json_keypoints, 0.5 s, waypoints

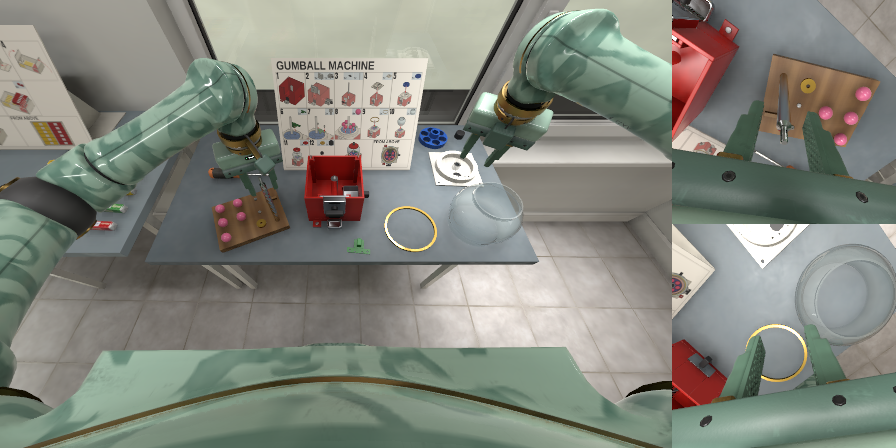R 519 -304 221, 18 -10 -98, -50 -87 0, 40. L 487 162 164, 0 0 -100, -40 92 0, 40. Base. Head 0 60. Camera 157 0 559, 50 0 -86, -1 -100 0
{"right": {"points": [497.4, -291.6, 338.2, 534.4, -277.7, 221.0, 504.4, -329.8, 220.7]}, "left": {"points": [486.7, 161.4, 284.4, 474.7, 189.3, 164.5, 498.5, 134.4, 164.3]}, "base": [0.0, 0.0, 0.000], "head": [-0.007, 1.042]}

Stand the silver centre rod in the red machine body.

{"right": {"points": [497.4, -291.6, 338.0, 534.3, -277.7, 220.8, 504.3, -329.8, 220.6]}, "left": {"points": [486.5, 161.2, 274.0, 474.7, 189.1, 154.2, 498.5, 134.2, 153.9]}, "base": [0.1, -0.1, 0.000]}
